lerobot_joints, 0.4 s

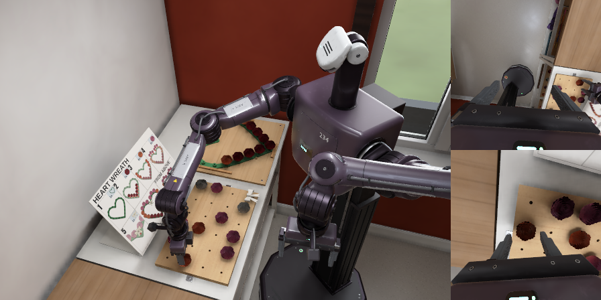R joints 79 16 -98 56 -74 -3 -16, 577 -114 61, 0 0 -100, -54 -84 0, 60. L joints 166 50 -141 126 -79 42 -165, 371 258 384, 0 0 -100, 72 -70 0, 110. Torso joints 803. Base. Camera 768 614 1213, -34 -65 -67, -87 50 -4
{"right_j1.pos": 78.6, "right_j2.pos": 15.5, "right_j3.pos": -98.4, "right_j4.pos": 56.5, "right_j5.pos": -74.4, "right_j6.pos": -3.2, "right_j7.pos": -16.0, "right_grip.pos": 54, "left_j1.pos": 165.6, "left_j2.pos": 49.9, "left_j3.pos": -140.8, "left_j4.pos": 125.9, "left_j5.pos": -78.7, "left_j6.pos": 41.8, "left_j7.pos": -164.8, "left_grip.pos": 100, "t1.pos": 802.7, "forward.pos": 0.0, "left.pos": 0.0, "turn_left.pos": 0.0}

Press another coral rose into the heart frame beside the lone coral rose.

{"right_j1.pos": 76.4, "right_j2.pos": 14.0, "right_j3.pos": -99.4, "right_j4.pos": 53.2, "right_j5.pos": -71.9, "right_j6.pos": -3.3, "right_j7.pos": -17.6, "right_grip.pos": 54, "left_j1.pos": 165.6, "left_j2.pos": 49.9, "left_j3.pos": -140.8, "left_j4.pos": 125.9, "left_j5.pos": -78.7, "left_j6.pos": 41.8, "left_j7.pos": -164.8, "left_grip.pos": 100, "t1.pos": 802.6, "forward.pos": 0.0, "left.pos": -0.1, "turn_left.pos": 0.0}
